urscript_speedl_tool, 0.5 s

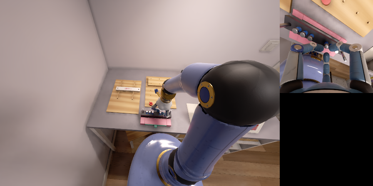R 137 614 330, -2 100 3, 100 2 -7, 17, tips 0 -16 132, 15 8 132, -14 8 132. Base. Head 5 52. Camera 704, 0 78 62, 100 0 0

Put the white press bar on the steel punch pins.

speedl(in_tool([0.001, -0.001, -0.038, 0.00, 0.00, 0.00]), a=5)
rq_move(223)
set_thumb([0.000, 0.000, 0.000])
set_index([0.000, 0.002, 0.000])
set_middle([0.000, 0.000, 0.000])
set_base([0.000, 0.000, 0.000])
set_head([0.00, 0.00])
